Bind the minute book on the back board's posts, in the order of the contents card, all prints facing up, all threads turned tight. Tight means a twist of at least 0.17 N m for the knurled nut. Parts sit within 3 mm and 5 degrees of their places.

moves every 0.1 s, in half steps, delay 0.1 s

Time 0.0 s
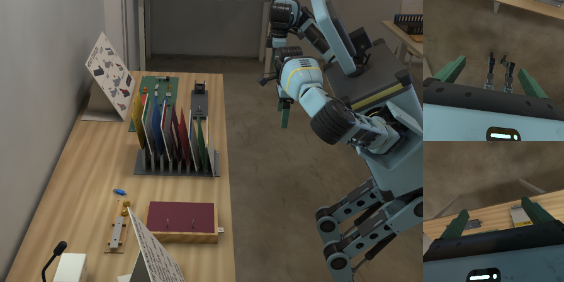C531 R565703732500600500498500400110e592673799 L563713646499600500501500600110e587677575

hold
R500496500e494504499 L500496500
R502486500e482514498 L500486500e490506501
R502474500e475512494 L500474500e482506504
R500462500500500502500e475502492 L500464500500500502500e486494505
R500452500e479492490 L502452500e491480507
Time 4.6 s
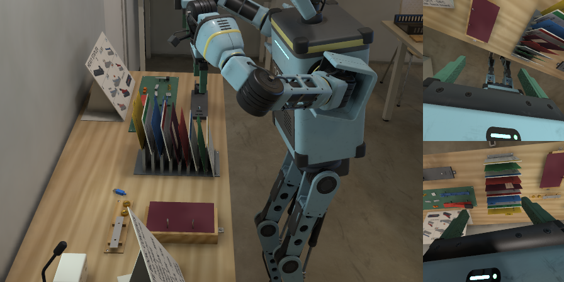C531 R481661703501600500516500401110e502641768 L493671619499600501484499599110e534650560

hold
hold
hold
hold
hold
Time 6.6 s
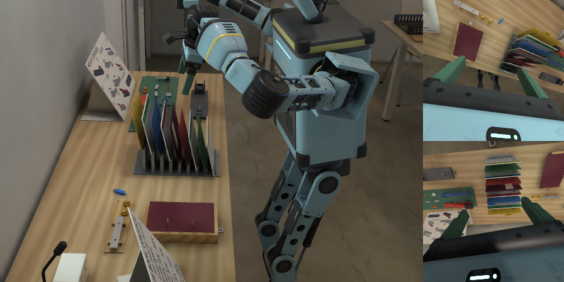C531 R482661703500600500516500401110e502641768 L479672621472595510487486598110e536650558

L438488501507506535500e511504489
L434482498505508539500e511504487
L434480496502508542500e511506485
L434470496502510546500e513504485
L436462496500514548500e515504485
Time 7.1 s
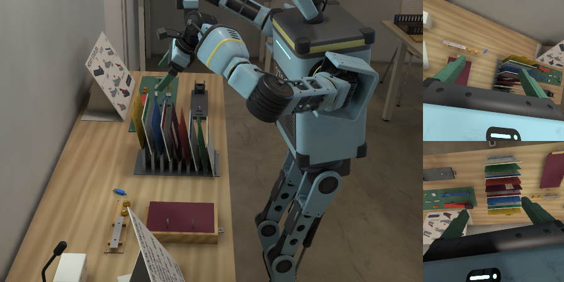C531 R482661703501600500516500401110e502641768 L463668621444581517499479598110e539651555

L440458497496516550500e515506485
L446452497491518551500e515506485
L452448498489520553500e516506483
L460444500487522555500e518506483
L471444506483524555500e518508483
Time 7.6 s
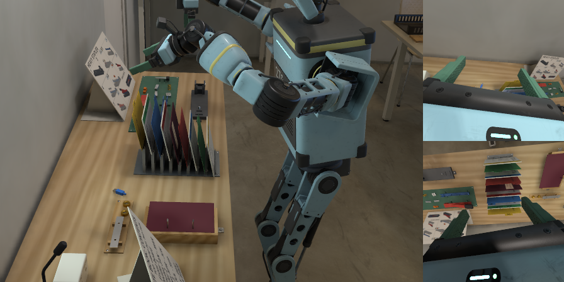C531 R482661703500600500516500401110e503641768 L447654620415545526525492596110e542652551

L485438509481526557500e520506484
L495448514477528556500e518508483
L505448516473530558500e518508483
L514452521467530559500e517510485
L524458522458530563500e517510487
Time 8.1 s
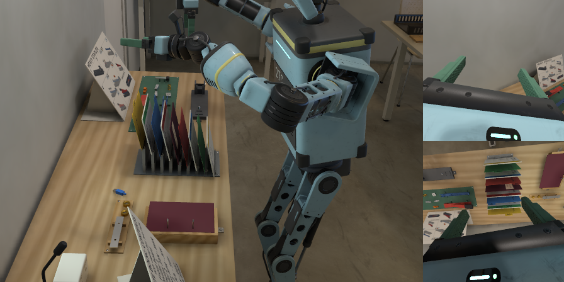C531 R482661703500600500516500401110e502641768 L444640623410508542543527586110e547654547

L530466523448528568500
L532480521440526571500
L534492521431524574500
L534506519427522576500
L537524517427522576500
